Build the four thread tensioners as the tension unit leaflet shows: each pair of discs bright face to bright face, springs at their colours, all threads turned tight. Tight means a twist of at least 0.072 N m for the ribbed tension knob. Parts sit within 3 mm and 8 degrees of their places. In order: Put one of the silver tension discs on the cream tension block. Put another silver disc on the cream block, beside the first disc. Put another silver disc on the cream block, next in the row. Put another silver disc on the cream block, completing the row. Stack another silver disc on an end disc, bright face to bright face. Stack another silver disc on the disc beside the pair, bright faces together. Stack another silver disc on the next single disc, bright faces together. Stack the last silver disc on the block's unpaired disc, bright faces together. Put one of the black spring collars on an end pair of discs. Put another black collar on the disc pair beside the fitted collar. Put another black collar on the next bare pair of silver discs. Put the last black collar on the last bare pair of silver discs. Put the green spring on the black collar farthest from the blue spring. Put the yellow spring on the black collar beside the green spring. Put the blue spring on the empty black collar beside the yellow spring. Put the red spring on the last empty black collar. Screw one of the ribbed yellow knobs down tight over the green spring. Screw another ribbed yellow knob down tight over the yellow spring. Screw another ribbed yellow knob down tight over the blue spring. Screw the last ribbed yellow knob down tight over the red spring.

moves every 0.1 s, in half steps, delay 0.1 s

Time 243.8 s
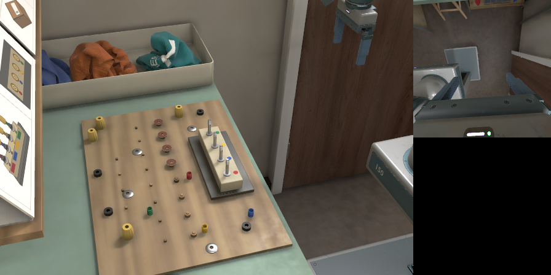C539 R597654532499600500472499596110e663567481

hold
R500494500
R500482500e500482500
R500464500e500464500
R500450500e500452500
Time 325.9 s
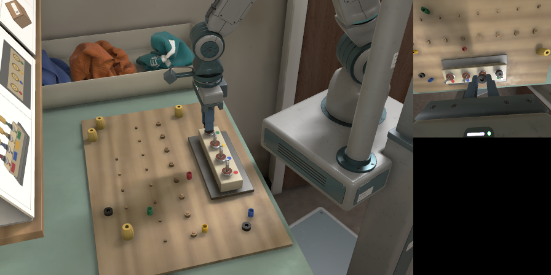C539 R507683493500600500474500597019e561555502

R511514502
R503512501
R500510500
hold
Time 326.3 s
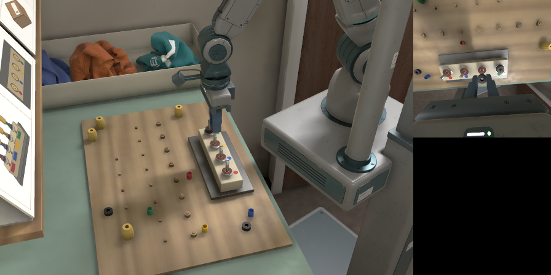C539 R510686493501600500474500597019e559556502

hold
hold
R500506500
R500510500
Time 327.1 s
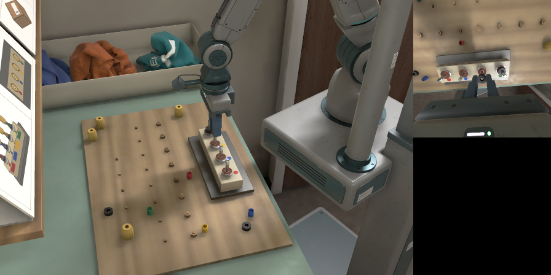C539 R510689493500600500474500597018e557557501

R498532501
R500534500
R500528500
R500520500
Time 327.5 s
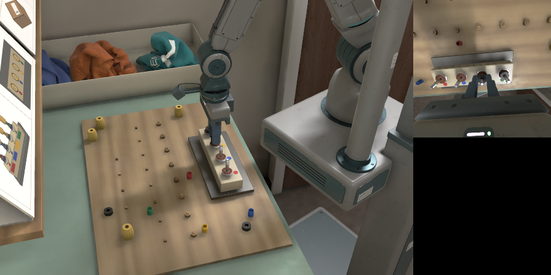C539 R509695493501600500474500597018e552560501

R500510500
hold
R500502500
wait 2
R500502500500500500510
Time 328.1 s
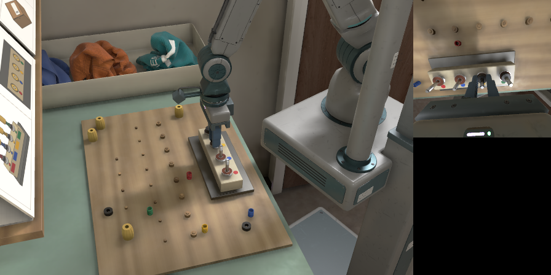C539 R509697493500600500474500597018e550561500

hold
hold
hold
hold
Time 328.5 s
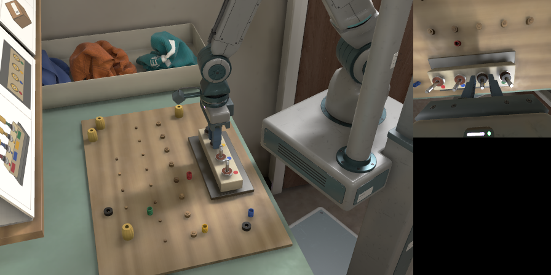C539 R509697493501600500474500597028e550562500

hold
R500480500e518490495
R500460500500500500503
R495440496
R486436490
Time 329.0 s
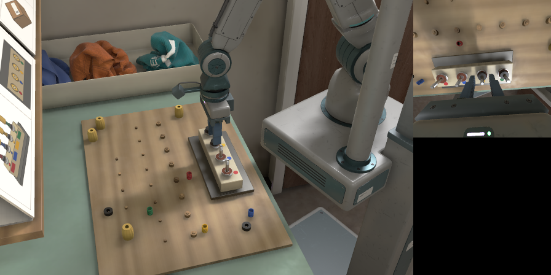C539 R509691493500600500474500597031e555558500

R462452472
R440478453
R423506441
R416522435
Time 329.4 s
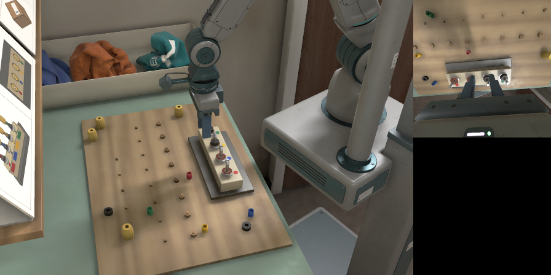C539 R499685485501600500474500597031e554559497

R415528434
R414528432
R413528433
R414528435
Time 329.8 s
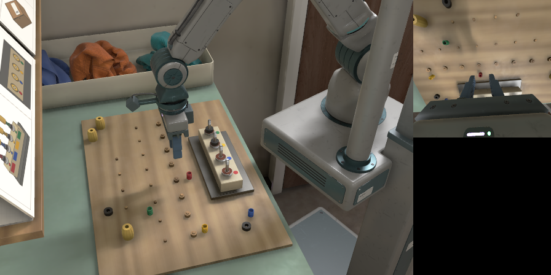C539 R481690471501600501474500597031e540570490

R414530435
R413528433
R413528433e450576457
R415528434
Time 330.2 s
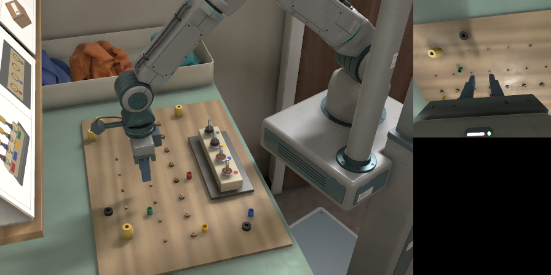C539 R464696458501600501474500597031e529585482

R420530438
R428530445
R445526460
R465522473
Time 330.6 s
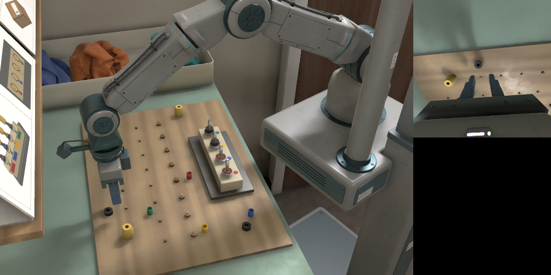C539 R450701447501600501474500597031e522598476

R482516488
R492512496
R497506499
hold
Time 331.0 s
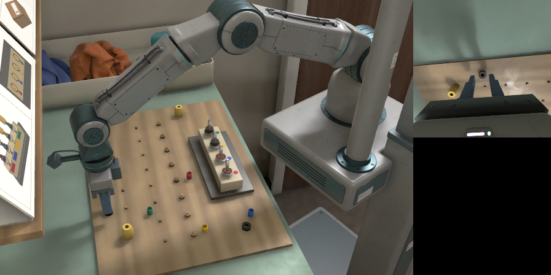C539 R447704444500600500474500597031e519606474

hold
hold
R501510502
R502518503
R502524503498500501500
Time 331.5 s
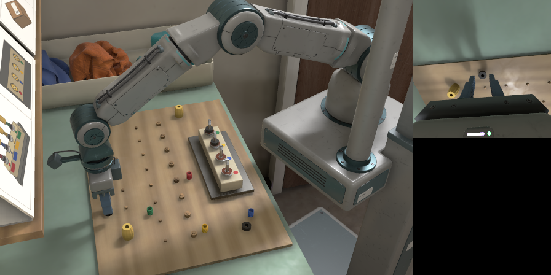C539 R447706445500600500474500597031e518607474

R499518503
R500514500
R500510500
hold
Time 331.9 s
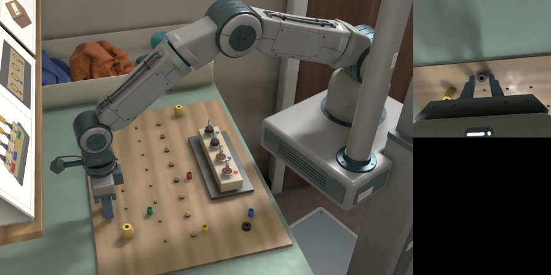C539 R447709445500600500474500597031e518608475

hold
hold
R500500500500500500481
hold
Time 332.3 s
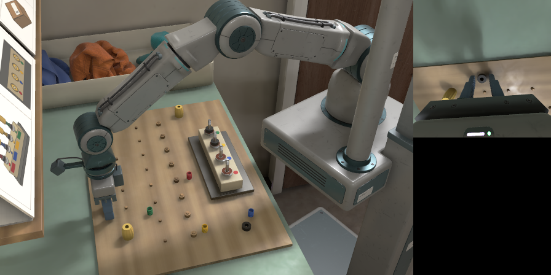C539 R447710445500600500474500597026e518608475

hold
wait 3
R501480502
R505460504
R525442512
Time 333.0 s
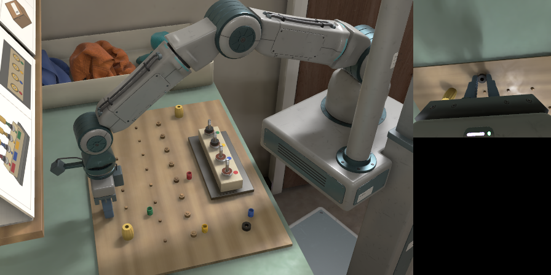C539 R447708445500600500474500597019e519606475

R550440525
R573446538
R590458549
R596470551502500499500
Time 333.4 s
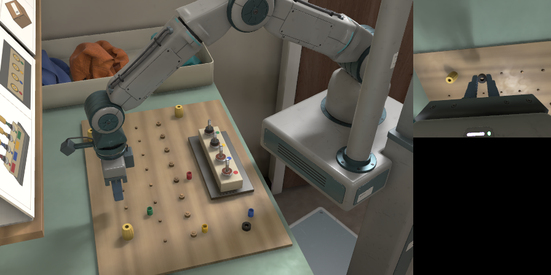C539 R458697451499600499474500597019e527587480

R596472551
R599472552
R599470552
R599470552
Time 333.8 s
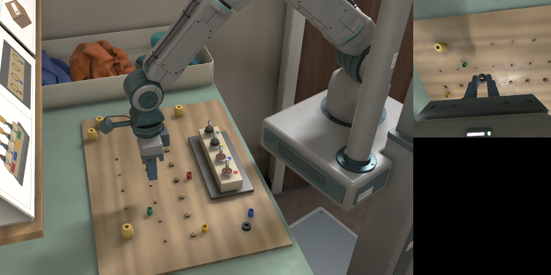C539 R477691461499600500474500597019e540572486

R596472551e568440527
R596472551e570446526
R595474550
R589478547
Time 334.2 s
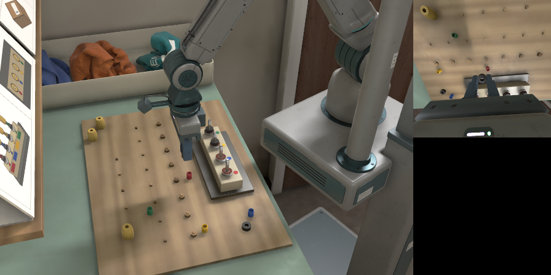C539 R497686472499600500474500597019e554560492

R578486542
R559496531
R540506521
R520512513
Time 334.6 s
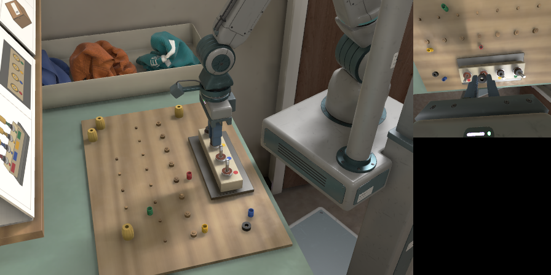C539 R511684479500600500474500597019e562555496

R509514506
R503512501
R500510500
hold
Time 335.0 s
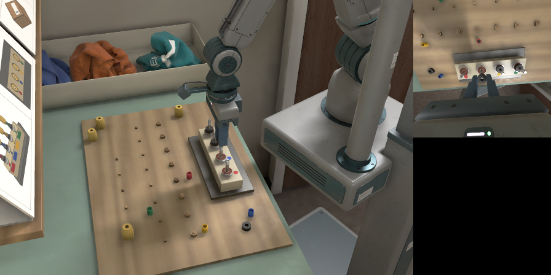C539 R513686480500600500474500597019e561556496

hold
hold
R502502499
R502504499
R502504499
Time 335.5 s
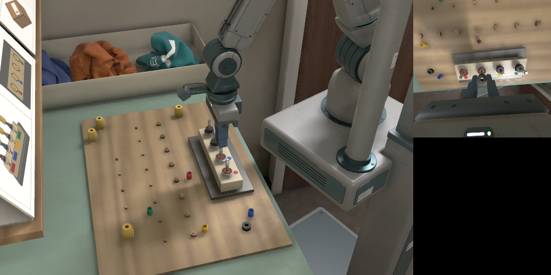C539 R513687480500600500474500597019e561556496

R502504499
R502506499
R500510500
R500518500
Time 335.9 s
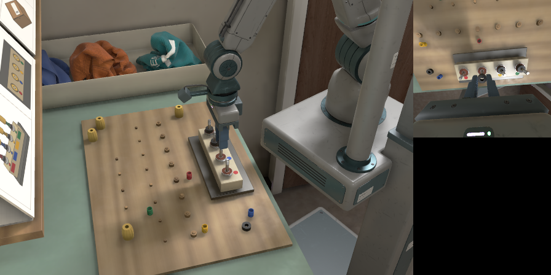C539 R513688480500600500474500597019e560557495

R498524501
R500530500
R500534500
R500530500
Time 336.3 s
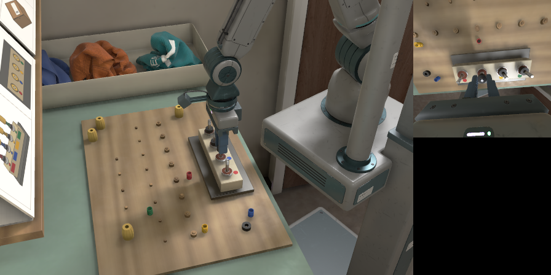C539 R513693480500600500474500597019e555559494

R500520500
R500510500
hold
hold
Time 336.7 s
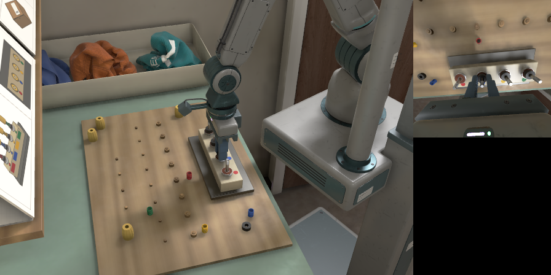C539 R513697480500600500474500597019e552561493

hold
hold
R500500500500500500510
hold
hold
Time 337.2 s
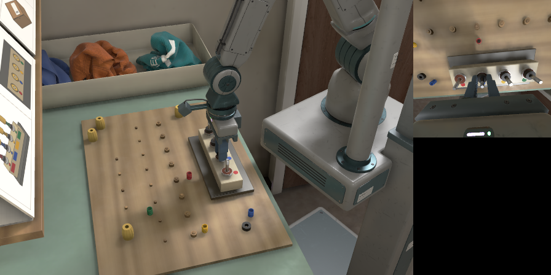C539 R513697480500600500474500597029e552561493

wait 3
R501480502
R501456502500498500503
R502422499
R502406492
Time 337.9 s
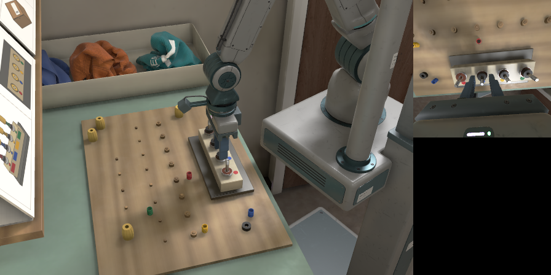C539 R513691480500600500473500596032e559557495

R506416477500498500500
R513448458500496500500
R519494435500496500500
R524532417502496499500
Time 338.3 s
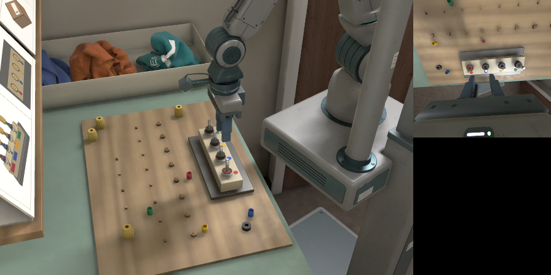C539 R515677474499600500472500596032e569553496

R527556407502496499500
R528562405500496500500
R530562404498496501500e469534424
R530562404500496500500
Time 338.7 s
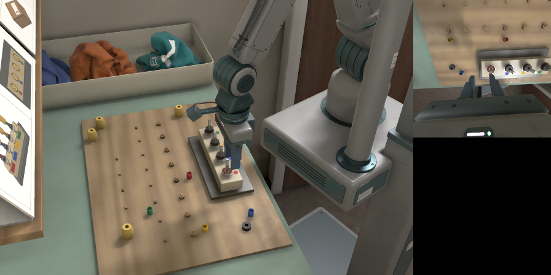C539 R520688456500600500469500595032e561559483

R527562407500496500500
R524560417
R520550439498496501500
R514538460
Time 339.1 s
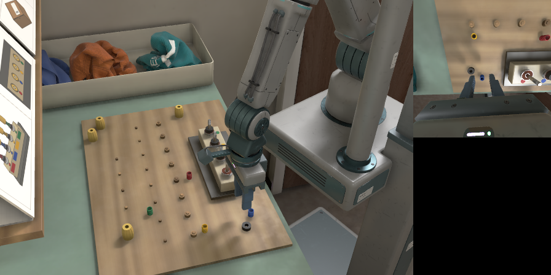C539 R526700438500600501467499594032e557567468

R507524481
R502516492
hold
hold
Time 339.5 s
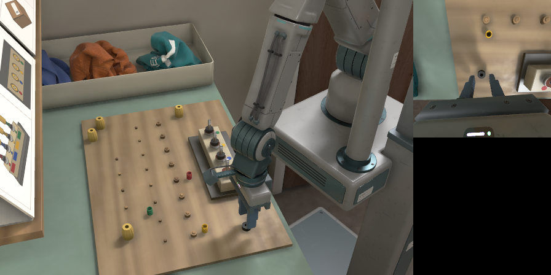C539 R527705434499600500466500594032e556570465

R501500502
hold
hold
R500514500
R498526501
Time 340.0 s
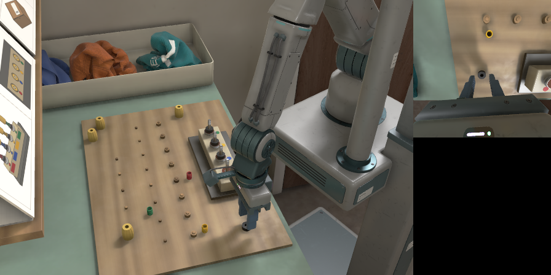C539 R527706434499600500466500594032e555570464

R498526501
R500516500
R500508500
hold
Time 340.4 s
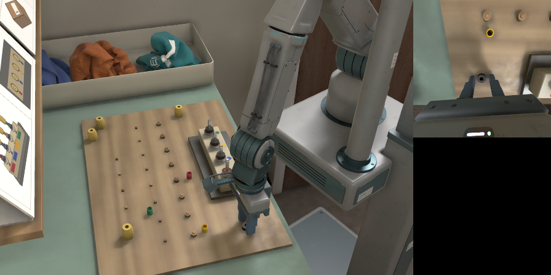C539 R527710434499600500466500594032e553573462

R500500500
R500500500499500498481
hold
R500500500
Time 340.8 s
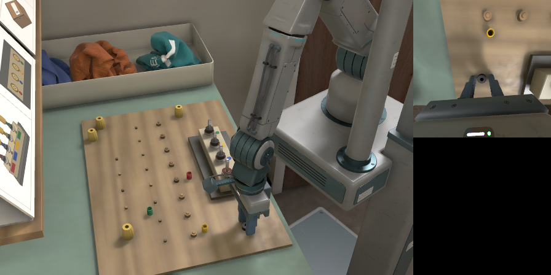C539 R527710434500600500466500594018e553573463

hold
hold
R500500500500500500494
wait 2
R501482502
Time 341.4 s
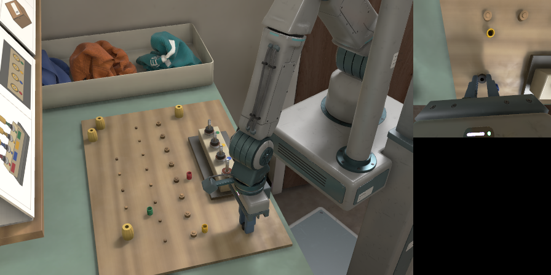C539 R527710433500600500466500594018e553573463

R499462506
R493440522500502500500
R487430542502504499500
R481430565
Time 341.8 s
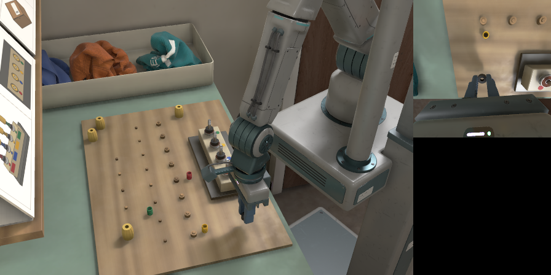C539 R525700438500600500467500594018e557566470

R476438580500504500500
R473446590500504500500
R472450588500506500500
R475458579
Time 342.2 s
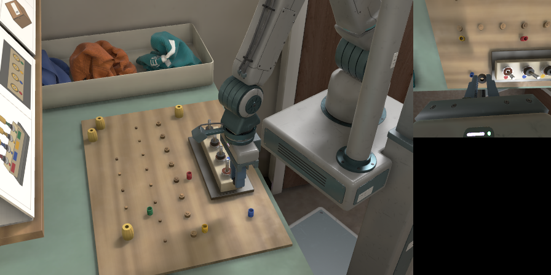C539 R520688455500600499470501595018e561558485

R479468569502504499500
R484484552502504499500
R488498537501504502500
R494508521501504502500
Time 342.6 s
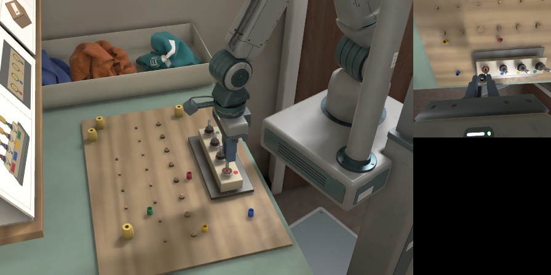C539 R517684466500600500472500596018e563556491

R498510508
R499510503
R500508500
hold
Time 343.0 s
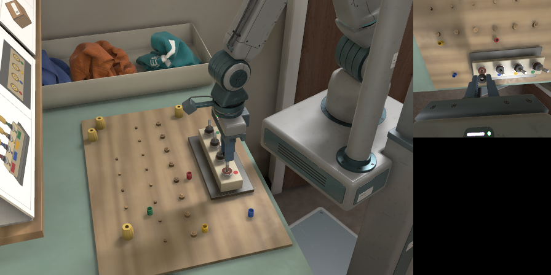C539 R516686467500600500474500596018e562556491

R500502500
hold
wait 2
R503504501
R503508501
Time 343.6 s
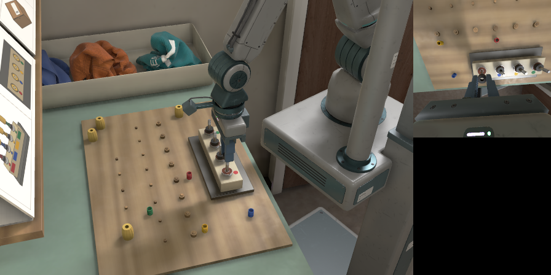C539 R516687467500600500474500596018e562557490

R503510501
R500512500
R500518500
R500524500
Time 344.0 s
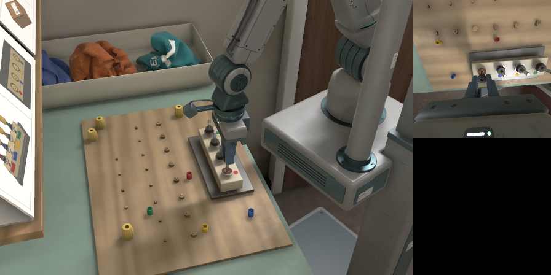C539 R517689467500600500474500596018e560558490

R500530500
R500534500
R500528500
R500520500
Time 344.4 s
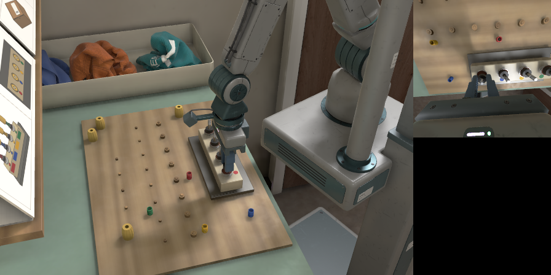C539 R517696467500600500474500596018e555561487

R500510500
hold
R500502500
hold
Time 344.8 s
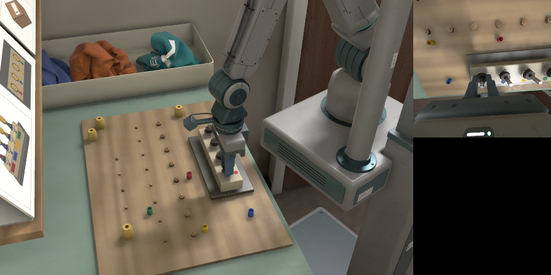C539 R517697467500600500474500596018e554562487

hold
R501500502500500500510
hold
R500500500
hold
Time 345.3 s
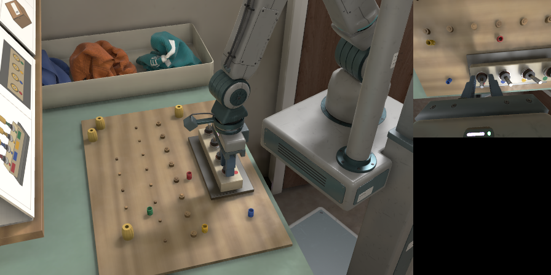C539 R517697467500600500474500596028e554562487

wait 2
R500482500
R500464500500500500495
R496442498
R487438494e543478515
